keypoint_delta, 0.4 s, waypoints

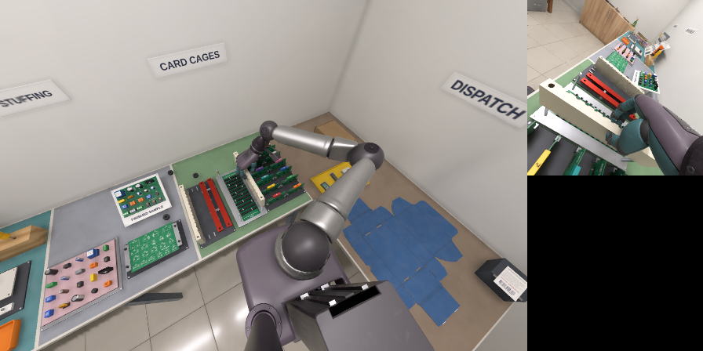R -74 680 452, -2 100 -1, -88 -2 -48, 13, tips 16 32 124, 24 60 125, 6 60 125, -10 43 56, -22 42 51. Base. Camera 824, 0 84 55, 100 0 0

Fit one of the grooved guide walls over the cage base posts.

R500525500488500493512501506t504526490i498486495m500486493r500500500l501499501
